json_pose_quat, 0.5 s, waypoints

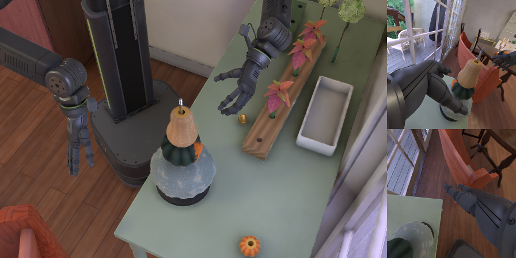R 540 -360 288, 31 52 -80, 16 -86 -49, 41, tips 58 74 73, 29 123 78, 5 132 82, -19 125 78, -41 104 69. L 592 -38 329, -39 -70 -60, -89 46 3, 81, tips 13 11 103, 18 -86 105, 3 -90 105, -11 -90 102, -24 -88 86. Base. Camera 1139 -499 1179, -47 33 -82, 56 83 0
{"right": {"position": [0.540, -0.360, 0.288], "rotation": [0.266, -0.947, -0.035, -0.174], "gripper": 0.041, "thumb": [0.058, 0.074, 0.073], "index": [0.029, 0.123, 0.078], "middle": [0.005, 0.132, 0.082], "ring": [-0.019, 0.125, 0.078], "little": [-0.041, 0.104, 0.069]}, "left": {"position": [0.592, -0.038, 0.329], "rotation": [0.390, 0.468, -0.761, 0.221], "gripper": 0.081, "thumb": [0.013, 0.011, 0.103], "index": [0.018, -0.086, 0.105], "middle": [0.003, -0.090, 0.105], "ring": [-0.011, -0.090, 0.102], "little": [-0.024, -0.088, 0.086]}, "base": [0.000, 0.000, 0.000]}

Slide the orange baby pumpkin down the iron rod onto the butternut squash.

{"right": {"position": [0.540, -0.363, 0.282], "rotation": [0.259, -0.950, -0.041, -0.169], "thumb": [0.057, 0.074, 0.072], "index": [0.028, 0.122, 0.079], "middle": [0.004, 0.132, 0.082], "ring": [-0.019, 0.124, 0.079]}, "left": {"position": [0.588, -0.032, 0.327], "rotation": [0.395, 0.445, -0.774, 0.217], "thumb": [0.012, 0.011, 0.103], "index": [0.018, -0.089, 0.104], "middle": [0.004, -0.090, 0.105]}}
